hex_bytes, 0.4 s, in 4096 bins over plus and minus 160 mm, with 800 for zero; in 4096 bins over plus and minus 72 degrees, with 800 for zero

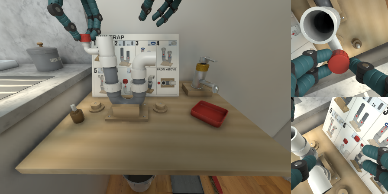R 18 -47 365, -60 70 39, 55 0 84, 62, tips 0 -40 145, 12 38 146, -12 39 146. L -163 -4 316, -1 100 -2, -49 -2 -87, 19, tips 0 19 144, 12 -17 145, -12 -16 145. Base. Head 1 31. Camera 257, 0 51 86, 100 0 0

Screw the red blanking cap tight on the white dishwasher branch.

800800800800800800812800800800800800800800800800801804803800800800D0C8008DD84C800761832800760833800800800800800
